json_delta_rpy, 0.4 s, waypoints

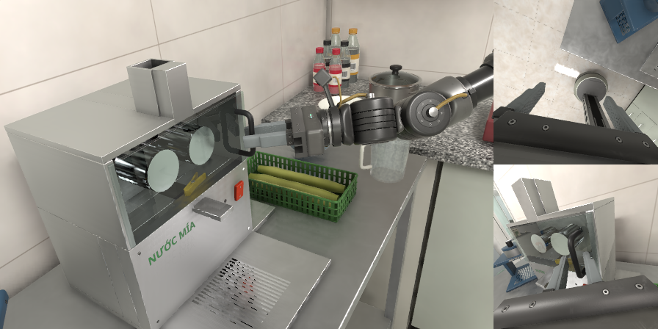R 606 -356 257, 93 37 -9, 37 -93 0, 28. L 453 358 432, 0 0 -100, 0 -100 0, 110. Camera 333 199 548, 40 -78 -49, -90 -42 -7

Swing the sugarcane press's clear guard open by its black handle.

{"right": {"position": {"x": 2.1, "y": 1.0, "z": -0.2}, "rotation": {"roll": 0.0, "pitch": 0.1, "yaw": 0.0}, "grip": 0.00}, "left": {"position": {"x": -0.4, "y": 0.1, "z": 0.1}}}
